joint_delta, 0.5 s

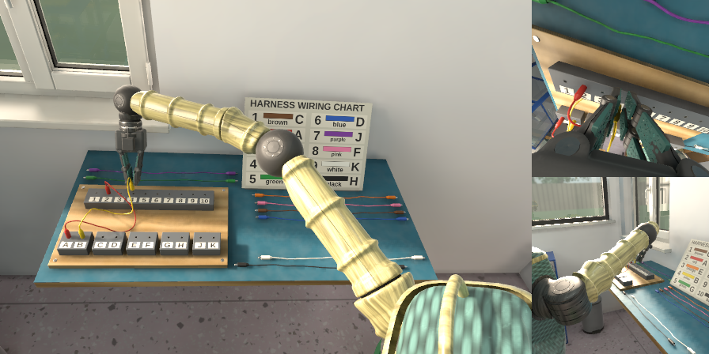R joints 110 21 46 41 -26 -96 -120, 954 -245 90, -29 36 -89, -77 -64 -1, 10. Torso joints 464. Base. Camera 204 245 931, 37 -62 -69, -81 -58 10

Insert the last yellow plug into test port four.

R494501499505498512492490 B500500500
